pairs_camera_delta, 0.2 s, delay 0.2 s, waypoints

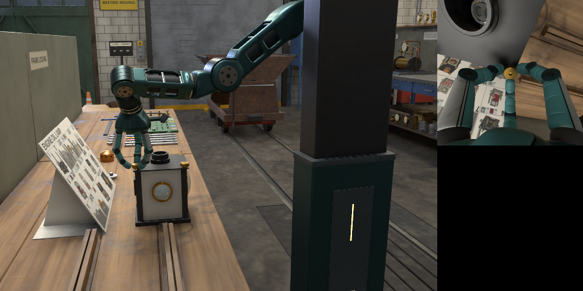R -233 49 1223, 1 97 23, -5 23 -97, 24, tips 0 -20 152, 18 11 152, -17 10 152. Base. Camera 517, -1 -97 -23

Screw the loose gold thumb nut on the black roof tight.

position x=+1 y=+1 z=+1 rotation rx=-0.7 ry=-52.2 rz=-12.7 grip=+3 thumb thumb_x=+0 thumb_y=-1 thumb_z=-1 index index_x=+0 index_y=+0 index_z=-1 middle middle_x=-3 middle_y=+1 middle_z=+0 | base forward=+0 left=+0 turn_left=+0.0
